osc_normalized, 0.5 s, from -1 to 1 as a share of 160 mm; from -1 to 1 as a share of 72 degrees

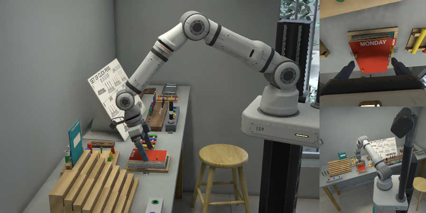R 393 -419 838, -12 35 -93, -94 -34 0, 110. Base. Camera 1723 303 1531, -85 -43 -32, -45 89 0

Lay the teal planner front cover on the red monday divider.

[0.068, -0.041, 0.208, 0.026, -0.103, 0.039, -0.27, 0.000, 0.000, 0.000]
